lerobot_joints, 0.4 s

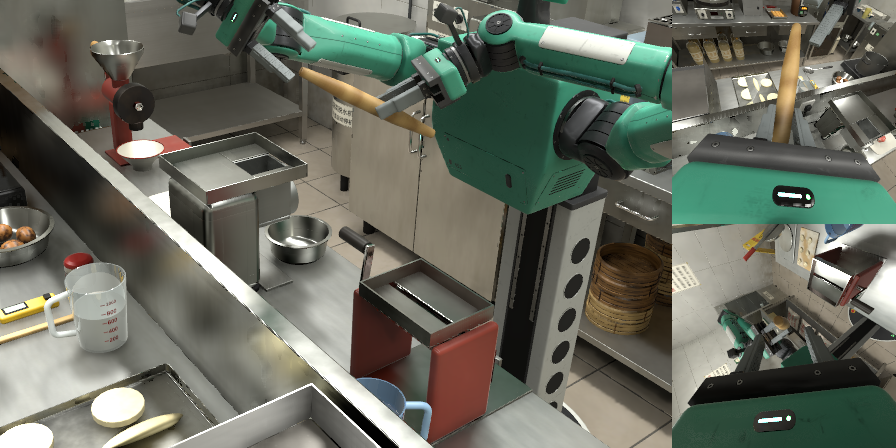R joints 107 9 -68 45 142 -102 36, 628 36 600, -44 69 -57, 18 -55 -82, 60. L joints 142 52 -107 130 -104 52 -116, 525 123 530, 78 -40 -48, -47 -89 -2, 25. Torso joints 656. Camera 1297 1030 967, -53 -70 -48, -81 59 3
{"right_j1.pos": 107.3, "right_j2.pos": 9.0, "right_j3.pos": -68.4, "right_j4.pos": 45.2, "right_j5.pos": 142.2, "right_j6.pos": -101.7, "right_j7.pos": 35.6, "right_grip.pos": 54, "left_j1.pos": 141.7, "left_j2.pos": 52.4, "left_j3.pos": -107.0, "left_j4.pos": 130.3, "left_j5.pos": -103.9, "left_j6.pos": 52.4, "left_j7.pos": -115.9, "left_grip.pos": 22, "t1.pos": 656.0}

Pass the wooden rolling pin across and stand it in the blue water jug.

{"right_j1.pos": 104.5, "right_j2.pos": 8.6, "right_j3.pos": -68.1, "right_j4.pos": 52.3, "right_j5.pos": 140.6, "right_j6.pos": -95.4, "right_j7.pos": 38.2, "right_grip.pos": 54, "left_j1.pos": 141.7, "left_j2.pos": 52.4, "left_j3.pos": -107.0, "left_j4.pos": 130.4, "left_j5.pos": -104.0, "left_j6.pos": 52.5, "left_j7.pos": -115.8, "left_grip.pos": 0, "t1.pos": 656.1}
